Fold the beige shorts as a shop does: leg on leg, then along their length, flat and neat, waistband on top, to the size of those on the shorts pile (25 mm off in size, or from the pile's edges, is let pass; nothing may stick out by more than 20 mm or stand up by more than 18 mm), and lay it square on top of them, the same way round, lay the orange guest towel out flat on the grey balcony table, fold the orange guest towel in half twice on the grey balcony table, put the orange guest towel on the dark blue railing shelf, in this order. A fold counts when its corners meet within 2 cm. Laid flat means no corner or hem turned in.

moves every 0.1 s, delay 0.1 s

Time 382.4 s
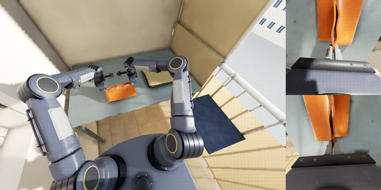C555 R473669401496599512470487594005e540585354 L420669384496599512531512406007e408571309

R496513511498500499500 L496513511
R497509508498500499500 L497510508499500500500
R499506505 L498507505499500500500
R500504502 L499504502
R500501500 L500501500
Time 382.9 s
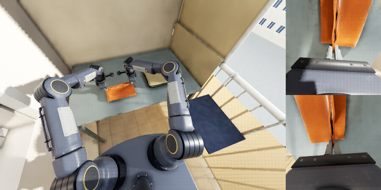C555 R472675406497600509469491595005e534593356 L418675390497600509531509405007e409581315

L500499499500500500500
hold
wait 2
R500500500499500500500 L500500501
R500502501 L500501502
R499503502 L500503503
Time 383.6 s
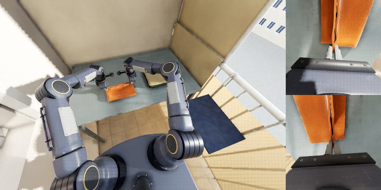C555 R471676407497600508469491595005e533594356 L418675390497600508531509405007e409582315

R499504504 L499505504
R499506505 L498506506
R499508506 L497508507e506513507
R498508507 L497508508
R498508507 L498508507
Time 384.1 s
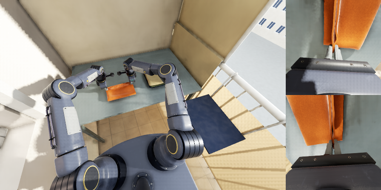C555 R471679410497600508469492595005e530598357 L417679394497600508531509405007e411586317

R498507505 L498507506
R499505504 L498505505
R499503503 L499504503
R500502502500500500515 L499502502500500500505
R499501501500500500507 L499500502
